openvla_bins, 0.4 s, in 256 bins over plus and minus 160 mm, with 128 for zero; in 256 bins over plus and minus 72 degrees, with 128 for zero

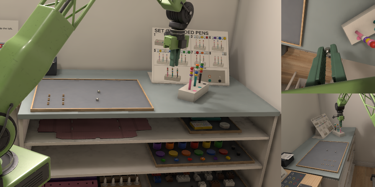R 145 -118 1525, -8 93 35, 74 -18 64, 12. Base. Camera 579, 8 -93 -35

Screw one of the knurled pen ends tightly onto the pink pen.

170 112 146 129 105 120 24 128 128 128
